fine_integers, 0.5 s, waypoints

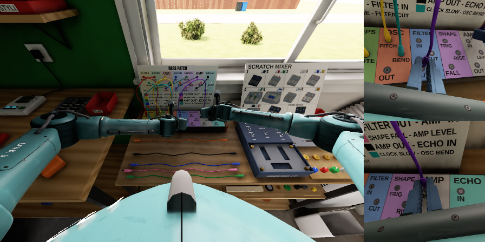R 640 -126 95, 77 21 -61, 26 -96 0, 9. L 571 13 94, 77 -20 -60, -25 -97 0, 9. Base. Head 0 46. Camera 110 0 559, 70 0 -72, 0 -100 0
63987,-12617,9549,-26927,-3597,-13292,911,57065,1250,9379,26971,-3446,13409,935,0,0,0,-10,8017

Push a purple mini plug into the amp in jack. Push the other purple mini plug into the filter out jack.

63989,-12531,8282,-26916,-3603,-13290,22,57077,1211,8178,26970,-3450,13417,37,-11,0,0,-8,8000
